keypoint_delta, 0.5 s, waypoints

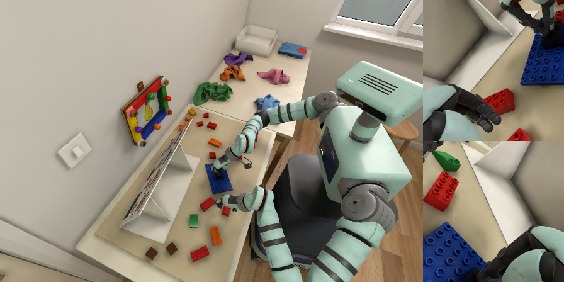R 83 818 502, 0 100 0, -97 0 -24, 0, tips 12 35 104, 18 41 105, 4 41 105. L 115 808 336, -1 100 0, 94 0 -35, 41, tips 13 -12 105, 18 -66 106, 4 -67 105. Base. Camera 868, 5 76 65, 100 -6 0

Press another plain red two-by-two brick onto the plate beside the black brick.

R500497501505501501497501499t504524488i498484492m501491496 L499509500497501502505501499t500500500i500500500m500499500 B500500500
